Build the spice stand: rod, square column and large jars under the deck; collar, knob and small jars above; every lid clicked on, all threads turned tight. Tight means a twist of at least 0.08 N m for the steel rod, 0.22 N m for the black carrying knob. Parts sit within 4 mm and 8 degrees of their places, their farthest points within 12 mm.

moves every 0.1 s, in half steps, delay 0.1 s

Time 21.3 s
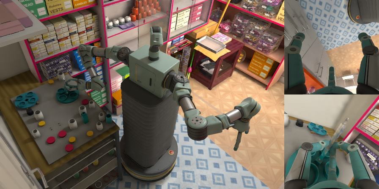C544 R370786567400500501501500600007t500484645i506507642m494508642e404741615 L635755434500600500425500566142t500582647i571459647m429459647e571705411

R502510501e505516503
R501496503e498498495
R501496503
hold
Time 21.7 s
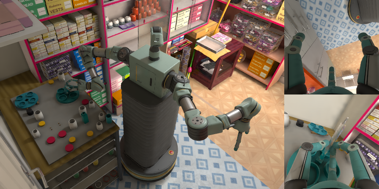C544 R370786567400500501501500600007t500484645i506507642m495508642e404743615 L636755434500600500425500566142t500582647i571459647m429459647e571705411

hold
hold
hold
hold
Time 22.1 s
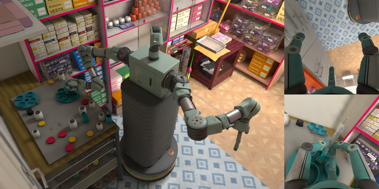C544 R370786567400500501501500600007t500484645i506507642m494508642e404741615 L635755434500600500425500566142t500582647i571459647m429459647e571705411

R499496502
R498496504500502500500
R498498504
R500504504e504508502
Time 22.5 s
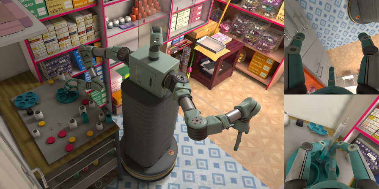C544 R369786568400500501501500600007t500484645i506507642m494508642e404741615 L635755434500600500425500566142t500582647i571459647m429459647e571705411

R501508503e505514503
R502510501e503512499
hold
hold
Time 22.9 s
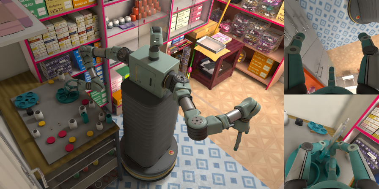C544 R369788568400500502502500600007t500484645i506507642m494507642e404743615 L635755434500600500425500566142t500582647i571459647m429459647e571705411

hold
hold
Rt500512494i493492494m507492494
Rt500502498i504498500m497498500
